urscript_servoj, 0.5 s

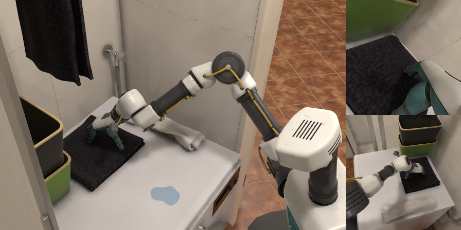R joints -11 137 99 92 -33 68, 611 -478 49, 0 1 -100, 87 -49 -1, 96, tips 15 -12 123, 21 106 124, 4 106 125, -13 107 122, -28 104 102. Torso joints 136. Camera 585 530 1029, -16 -74 -65, -98 19 1
servoj([-0.1867, 2.3941, 1.7318, 1.6063, -0.5767, 1.1816])
rq_move(0)
set_thumb([0.015, -0.012, 0.123])
set_index([0.021, 0.106, 0.124])
set_middle([0.004, 0.106, 0.125])
set_ring([-0.013, 0.107, 0.122])
set_little([-0.028, 0.104, 0.102])
set_torso([0.136])

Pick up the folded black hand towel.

servoj([-0.2015, 2.3800, 1.7402, 1.5611, -0.5687, 1.2177])
